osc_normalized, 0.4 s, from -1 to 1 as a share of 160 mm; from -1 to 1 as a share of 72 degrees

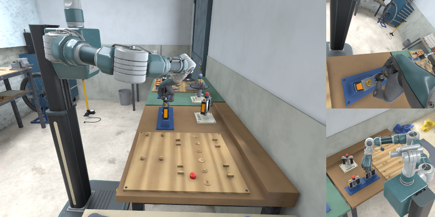R 454 9 115, 0 0 -100, -71 70 0, 14, tips 17 27 107, 17 67 107, 7 44 74, -10 40 66, -21 39 60. Base. Camera 499 -869 440, -6 92 -38, 100 7 1

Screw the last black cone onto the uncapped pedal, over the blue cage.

[0.015, -0.002, -0.011, 0.003, 0.002, -0.204, 0.86, 0.000, 0.031, 0.000, 0.000, -0.031, 0.000, 0.000, 0.000, 0.000, 0.000, 0.000, 0.000, 0.000, 0.000, 0.000, 0.000, 0.000, 0.000]
